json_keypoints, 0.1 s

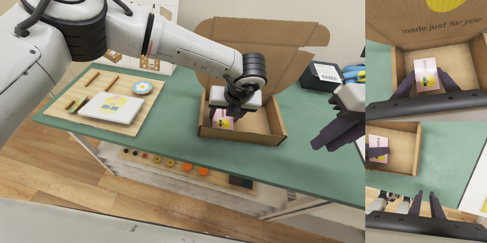R 386 -303 893, -1 0 -100, 1 -100 0, 24. L 516 -76 801, 34 1 -94, 1 -100 0, 73. Base. Head 9 53. Camera 144 12 1233, 60 10 -79, 16 -99 0
{"right": {"points": [387.2, -302.7, 1012.8, 385.6, -280.8, 892.8, 386.2, -324.5, 892.8]}, "left": {"points": [475.2, -76.4, 914.0, 516.4, -122.2, 801.0, 515.4, -29.3, 801.2]}, "base": [0.0, 0.0, 0.000], "head": [0.159, 0.917]}

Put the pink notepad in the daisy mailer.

{"right": {"points": [387.1, -302.8, 1012.7, 385.4, -280.7, 892.7, 386.1, -324.9, 892.7]}, "left": {"points": [474.9, -76.5, 911.4, 516.1, -129.8, 798.4, 514.9, -21.9, 798.6]}, "base": [0.0, -0.1, 0.000]}
